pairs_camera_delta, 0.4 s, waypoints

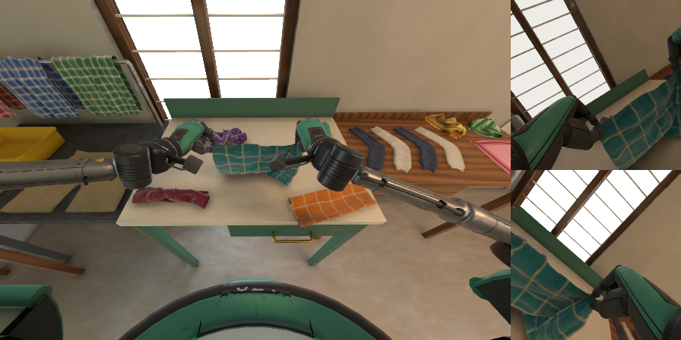R 127 -75 495, 4 16 99, -7 -98 16, 0, tips 12 41 124, 19 51 125, 6 45 63, -10 43 56, -22 41 51. L -124 -69 493, 30 19 93, -16 98 -15, 0, tips 15 -41 124, 16 -56 125, 7 -45 63, -10 -43 56, -22 -42 51. Base. Head 0 48. Camera 1394, 0 -64 -77

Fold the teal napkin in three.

R: position x=+0 y=+13 z=+0 thumb thumb_x=+5 thumb_y=+13 thumb_z=-5 index index_x=+1 index_y=-12 index_z=-5 middle middle_x=+0 middle_y=+0 middle_z=+0 ring ring_x=+0 ring_y=+0 ring_z=+0 little little_x=+1 little_y=+0 little_z=+1 | L: position x=+0 y=+13 z=+2 rotation rx=+0.0 ry=+0.1 rz=+0.0 thumb thumb_x=+1 thumb_y=-10 thumb_z=-4 index index_x=+1 index_y=+9 index_z=-3 middle middle_x=+0 middle_y=+0 middle_z=+0 ring ring_x=+0 ring_y=+0 ring_z=+0 little little_x=+1 little_y=+1 little_z=+1 | base forward=+0 left=+0 turn_left=+0.0
